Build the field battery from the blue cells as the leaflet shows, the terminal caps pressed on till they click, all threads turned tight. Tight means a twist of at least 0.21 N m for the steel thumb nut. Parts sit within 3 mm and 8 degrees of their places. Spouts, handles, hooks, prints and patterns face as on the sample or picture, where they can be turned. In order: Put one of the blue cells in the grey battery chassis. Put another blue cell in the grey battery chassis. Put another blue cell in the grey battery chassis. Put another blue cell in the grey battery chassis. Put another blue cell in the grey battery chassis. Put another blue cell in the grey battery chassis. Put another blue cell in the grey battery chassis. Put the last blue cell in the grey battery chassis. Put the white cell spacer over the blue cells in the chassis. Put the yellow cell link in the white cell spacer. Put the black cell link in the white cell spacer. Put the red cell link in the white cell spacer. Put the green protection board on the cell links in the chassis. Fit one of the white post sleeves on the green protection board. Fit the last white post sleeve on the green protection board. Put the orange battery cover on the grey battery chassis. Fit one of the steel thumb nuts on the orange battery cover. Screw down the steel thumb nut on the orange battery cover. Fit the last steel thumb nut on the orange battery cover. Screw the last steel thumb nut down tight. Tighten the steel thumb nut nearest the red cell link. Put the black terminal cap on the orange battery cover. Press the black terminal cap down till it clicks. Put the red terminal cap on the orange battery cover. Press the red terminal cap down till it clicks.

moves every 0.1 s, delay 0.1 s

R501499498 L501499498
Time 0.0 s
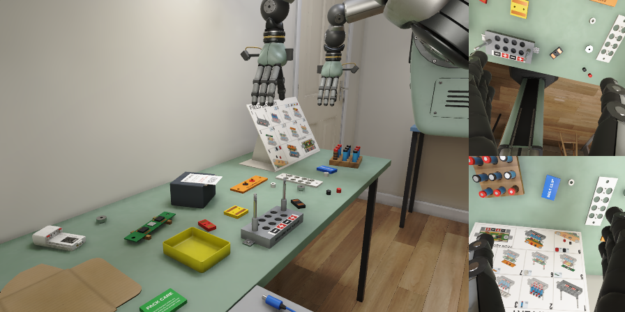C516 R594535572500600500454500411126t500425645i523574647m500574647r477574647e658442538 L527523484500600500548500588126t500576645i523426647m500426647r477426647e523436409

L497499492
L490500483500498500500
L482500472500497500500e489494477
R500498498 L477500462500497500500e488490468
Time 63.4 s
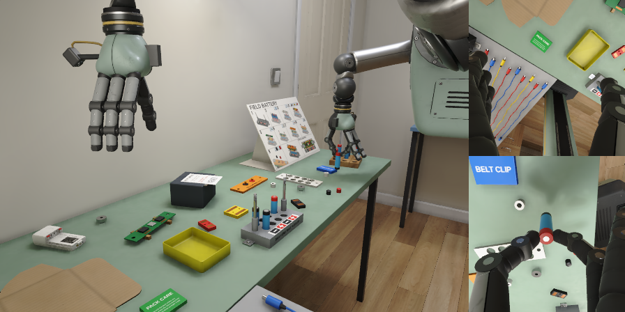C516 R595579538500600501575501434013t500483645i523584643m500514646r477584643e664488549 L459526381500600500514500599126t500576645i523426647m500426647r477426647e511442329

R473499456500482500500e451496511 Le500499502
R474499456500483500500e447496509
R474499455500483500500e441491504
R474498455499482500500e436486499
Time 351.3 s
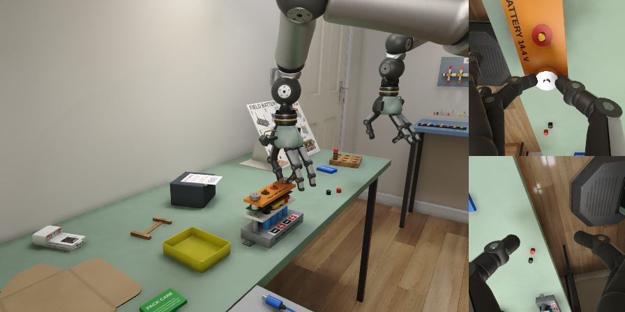C516 R629564524500600500565500424062t500459638i523602629m500539640r477601631e692463548 L534575463502600499438502579019t500519644i523422645m500482646r477422645e531471397

hold
L501499499500513500500
L501499499501525500500
L501499500501519500500
hold
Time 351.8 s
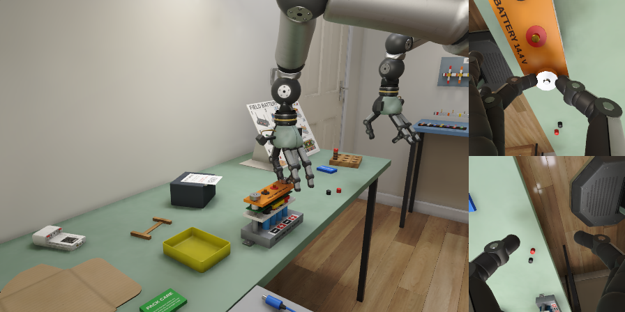C516 R629564524500600500565500424062t500459638i523602629m500539640r477601631e692463548 L534575463502600499453501588019t500519644i523422645m500482646r477422645e531470397

hold
L501499500500507500500
L501499500500513500500
L501499499500510500500
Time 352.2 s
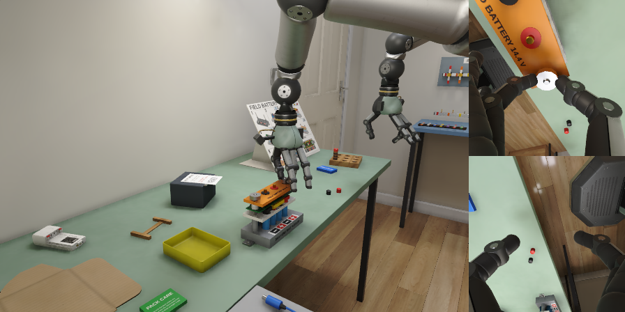C516 R629564524500600500565500424062t500459638i523602629m500539640r477601631e692463548 L534575463502600499462501592019t500519644i523422645m500482646r477422645e531470397

hold
hold
hold
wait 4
L501499499500508500500
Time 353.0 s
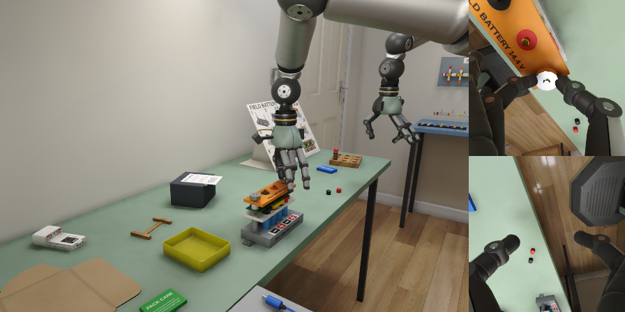C516 R629564524500600500565500424062t500459638i523602629m500539640r477601631e692463548 L534575463502600499469501595019t500519644i523422645m500482646r477422645e531470397

L501499499501514500500e499505500
L501499499501511500500
hold
hold
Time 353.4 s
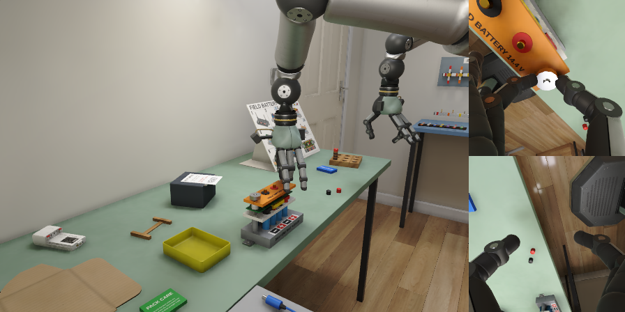C516 R629564524500600500565500424062t500459638i523602629m500539640r477601631e692462548 L534575463502600500481501598019t500519644i523422645m500482646r477422645e531471396

R509499506 Lt500480491m500531484
R517499514 Lt500493497m500512496
R526499521 Lt500501500m500500501
R532499527 Lm500499500
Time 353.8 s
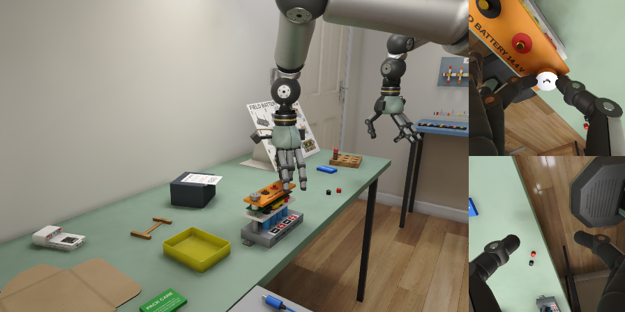C516 R632564527500600500565500424062t500459638i523602629m500539640r477601631e696463549 L534575463502600500482501598020t500520644i523422645m500482646r477422645e531471397

R535499530
R536499530e541505499 Lt500500499m500500499
R536499530e539505497 Lt500502500i500498499m500497500r500498499
R534499528e535506496 Lt500506500i500491495m500494500r500491496
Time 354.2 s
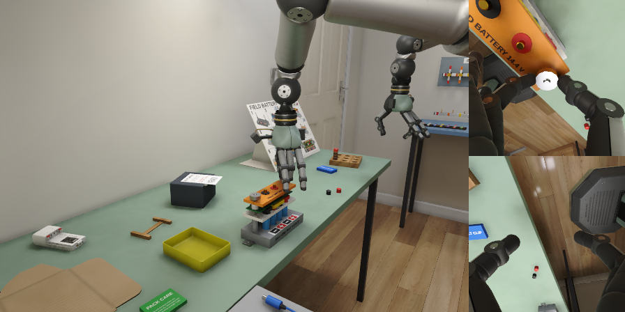C516 R647563539500600500565500424062t500459638i523602629m500539640r477601631e715465549 L534575463502600500482501598024t500522644i523422645m500480646r477422645e531471396

R527499522e525505496 Lt500508501i500486492m500493500r500484491
R519500515e516503497 Lt500506501i500484490m500495500
R509499507 Lt500503501i500485490r500487491
R503499501 L500498499i500489492r500491494
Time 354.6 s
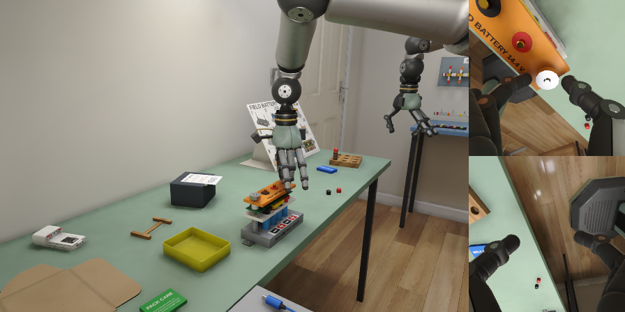C516 R659563550499600500565500424062t500459638i523602629m500539640r477601631e728467547 L535575463502600500482501598036t500528644i523410639m500474646r477410638e531471396

L500490499i500492494r500493495
L502483501r500495496
L512485510r500496497
L522491520500500501500i500499499
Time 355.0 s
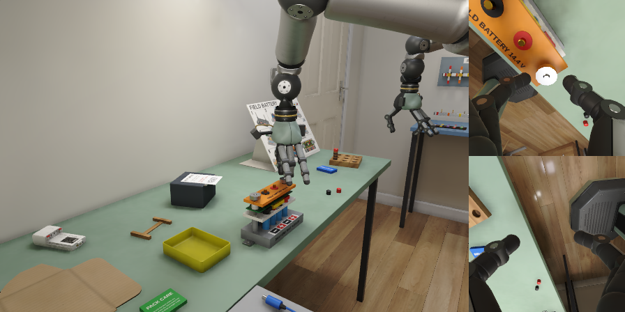C516 R659563550500600500565500424062t500459638i523602629m500539640r477601631e729468547 L534571463502600500482501598038t500529645i523398630m500473646r477401632e531469396

L529503528
L532513531
L533519532
L533521532
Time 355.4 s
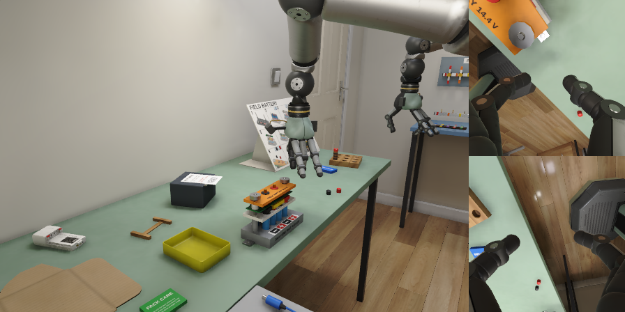C516 R659563550500600500565500424062t500459638i523602629m500539640r477601631e728467547 L546572474501600499482501598038t500529645i523398629m500473646r477397629e533469409

L533521531
L532521530500500501500e517514544
L532521531e519512542
L532520531
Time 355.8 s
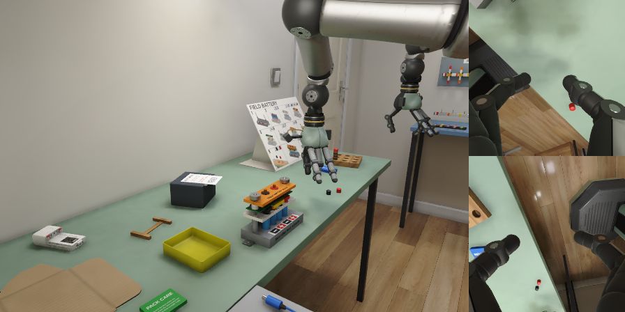C516 R659563550500600500565500424062t500459638i523602629m500539640r477601631e728468547 L560582488500600499482501598038t500529645i523397629m500473646r477397629e539475427

R500499499 L531520529
L529519528
L524515523501500501500
L518510516
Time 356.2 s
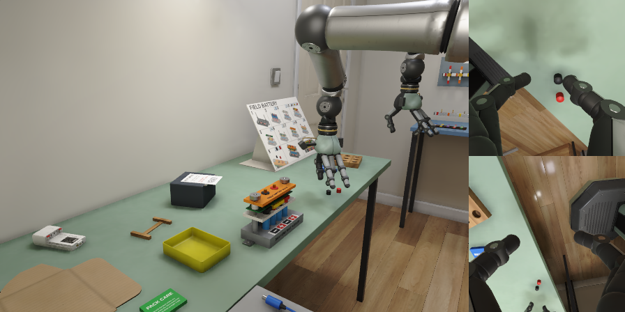C516 R659563550500600500565500424062t500459638i523602629m500539640r477601631e728468547 L574591502500600499482501598038t500529645i523397629m500473646r477397629e548483444

L509505507501500500500
L502501501
hold
hold
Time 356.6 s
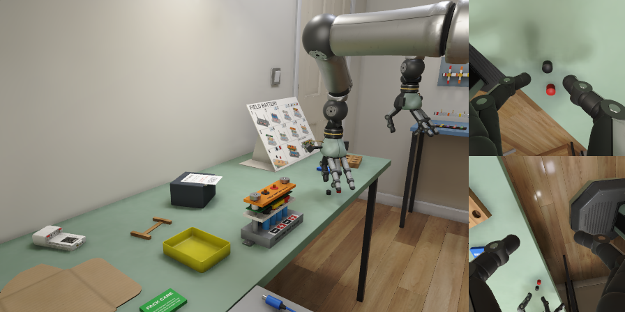C516 R659564550500600500565500424062t500459638i523602629m500539640r477601631e728468547 L579594507499600499482501598038t500529645i523397629m500473646r477397629e553485449

hold
hold
hold
L499499498
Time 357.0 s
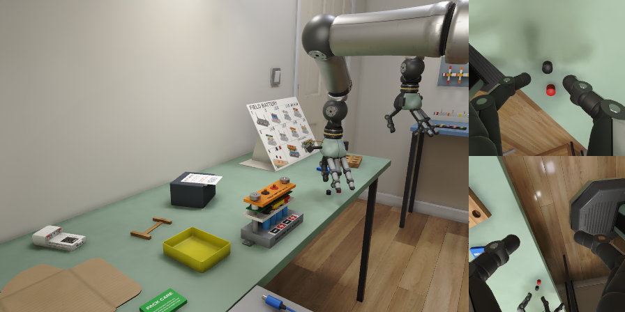C516 R659564550500600500565500424062t500459638i523602629m500539640r477601631e728468547 L579594507500600499482500598038t500529645i523397629m500473646r477397629e553485449

hold
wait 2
Lt500496500m500503500
Lt500495500m500504500
Lt500495500
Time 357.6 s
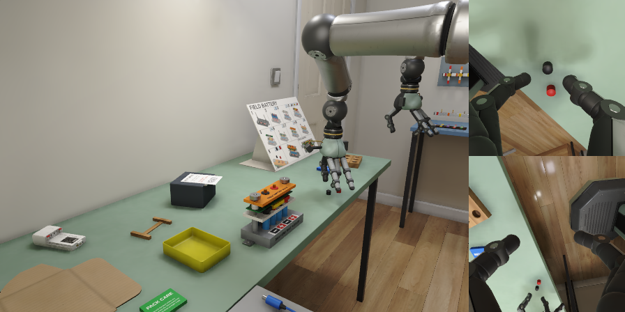C516 R659564550500600500565500424062t500459638i523602629m500539640r477601631e728468547 L579594507500600499482500598037t500528645i523397629m500473646r477397629e552485449

Lt500499500m500500501
Lt500493498i500502502m500511497r500501501
Lt500499500i500500499m500501500r500500499
Lt500497499i500501500m500504499r500500499
